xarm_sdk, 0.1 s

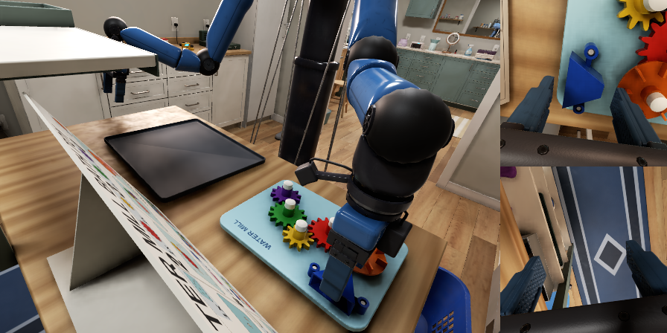R 489 -489 52, 17 -9 -98, -10 -99 7, 94. L 640 482 66, 1 0 -100, -100 6 -1, 67. Camera 938 516 377, -69 -51 -51, -64 76 9
right.set_servo_cartesian([488.9, -488.8, 51.6, 175.9, -10.0, -4.9])
right.set_gripper_position(850)
left.set_servo_cartesian([640.4, 482.2, 65.9, -179.6, 0.2, -93.2])
left.set_gripper_position(607)

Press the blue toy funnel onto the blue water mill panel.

right.set_servo_cartesian([488.5, -489.1, 51.7, 175.9, -10.0, -4.9])
left.set_servo_cartesian([637.1, 492.5, 109.4, -174.3, 3.8, -92.0])
left.set_gripper_position(850)
